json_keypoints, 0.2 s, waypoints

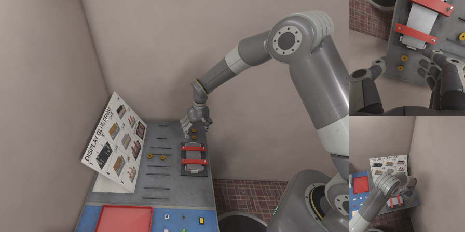R 605 -111 106, -4 2 -100, 53 85 0, 80, tips 0 -60 176, 30 46 178, 0 44 178, -30 43 178. Base. Camera 274 421 810, 49 -53 -70, -72 -70 3
{"arm": {"points": [609.3, -113.7, 225.6, 578.0, -153.7, 105.9, 631.2, -68.8, 105.6], "thumb": [0.0, -59.7, 176.0], "index": [30.3, 46.1, 178.2], "middle": [0.0, 43.8, 178.1], "ring": [-30.3, 43.1, 178.1]}, "base": [0.0, 0.0, 0.000]}

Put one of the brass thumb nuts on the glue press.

{"arm": {"points": [619.6, -127.8, 209.6, 592.2, -157.2, 89.7, 645.7, -97.9, 89.5], "thumb": [0.0, -48.7, 176.0], "index": [30.3, 34.1, 178.2], "middle": [0.0, 31.8, 178.1], "ring": [-30.3, 31.1, 178.1]}, "base": [-0.1, 0.0, 0.000]}
